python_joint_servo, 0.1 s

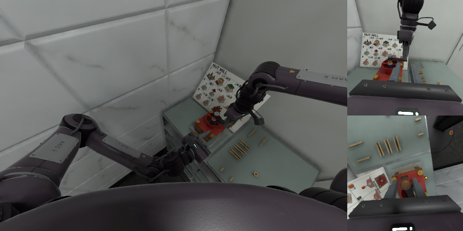R joints 110 62 -122 111 -73 3 -67, 434 -304 220, 0 0 -100, -40 92 0, 40. L joints 62 18 -126 116 53 -35 43, 350 -177 258, 56 -81 -17, -82 -57 0, 26. Torso joints 880. Base. Camera 128 -5 740, 57 -2 -82, -4 -100 0
right.servo_j([1.926, 1.082, -2.134, 1.939, -1.280, 0.061, -1.161])
right.gripper.move(0.040)
left.servo_j([1.084, 0.309, -2.198, 2.027, 0.920, -0.619, 0.758])
left.gripper.move(0.026)
torso.move(0.880)
base.move(0.000, 0.000, 0.000)

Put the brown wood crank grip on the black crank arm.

right.servo_j([1.926, 1.079, -2.133, 1.938, -1.280, 0.061, -1.159])
right.gripper.move(0.041)
left.servo_j([1.085, 0.310, -2.198, 2.026, 0.920, -0.619, 0.759])
